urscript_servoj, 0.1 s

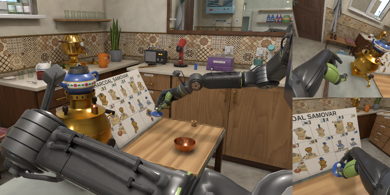R joints 16 57 -22 84 41 -34 76, 570 -443 877, 46 45 -77, 70 -71 0, 3, tips 15 33 124, 16 59 126, 6 44 65, -9 41 57, -21 41 52. L joints 44 56 -35 79 105 -48 20, 592 295 1035, 7 -81 -58, -100 -9 0, 24, tips 15 -20 124, 15 -74 125, 7 -44 74, -10 -40 66, -22 -39 59. Torso joints 462. Base. Camera 250 688 1279, 30 -91 -28, -95 -32 0
servoj([0.2759, 0.9929, -0.3762, 1.4743, 0.7188, -0.5946, 1.3272]) # right
rq_move(247) # right
set_thumb([0.015, 0.033, 0.124]) # right
set_index([0.016, 0.059, 0.126]) # right
set_middle([0.006, 0.044, 0.065]) # right
set_ring([-0.009, 0.041, 0.057]) # right
set_little([-0.021, 0.041, 0.052]) # right
servoj([0.7681, 0.9839, -0.6050, 1.3711, 1.8332, -0.8460, 0.3417]) # left
rq_move(190) # left
set_thumb([0.015, -0.020, 0.124]) # left
set_index([0.015, -0.074, 0.125]) # left
set_middle([0.007, -0.044, 0.074]) # left
set_ring([-0.010, -0.040, 0.066]) # left
set_little([-0.022, -0.039, 0.059]) # left
set_torso([0.462])
set_base([0.000, 0.000, 0.0000])

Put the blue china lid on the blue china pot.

servoj([0.3436, 0.9838, -0.3669, 1.5884, 0.6827, -0.7488, 1.3764]) # right
rq_move(255) # right
set_thumb([0.016, 0.043, 0.121]) # right
set_index([0.017, 0.051, 0.122]) # right
set_middle([0.006, 0.045, 0.062]) # right
set_ring([-0.011, 0.042, 0.057]) # right
set_little([-0.021, 0.042, 0.051]) # right
servoj([0.7689, 0.9830, -0.6054, 1.3697, 1.8326, -0.8466, 0.3418]) # left
set_base([0.000, 0.000, -0.0002])
